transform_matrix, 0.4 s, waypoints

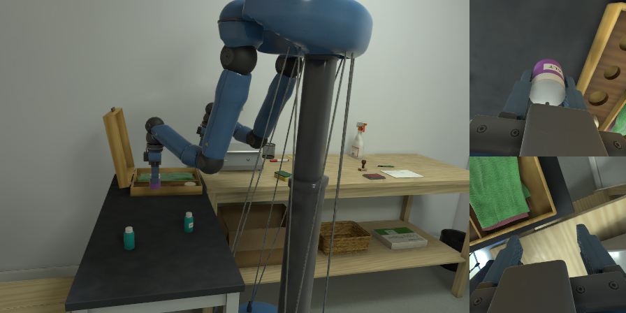R 559 -268 152, 22 13 -97, 53 -85 0, 77. L 488 152 109, 0 1 -100, 67 -75 -1, 43. Base. Camera -426 1112 553, 47 -85 -25, -86 -50 5
right matrix: 0.818 0.531 0.219 0.559 0.514 -0.847 0.135 -0.268 0.257 0.003 -0.966 0.152; gripper: 0.077
left matrix: 0.745 0.667 -0.003 0.488 0.667 -0.745 0.009 0.152 0.004 -0.008 -1.000 0.109; gripper: 0.043
base: 0.000 0.000 0.000

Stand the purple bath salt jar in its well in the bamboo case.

right matrix: 0.818 0.531 0.220 0.559 0.514 -0.847 0.135 -0.268 0.258 0.002 -0.966 0.152
left matrix: 0.745 0.667 -0.001 0.518 0.667 -0.745 0.003 0.014 0.001 -0.002 -1.000 0.094; gripper: 0.039
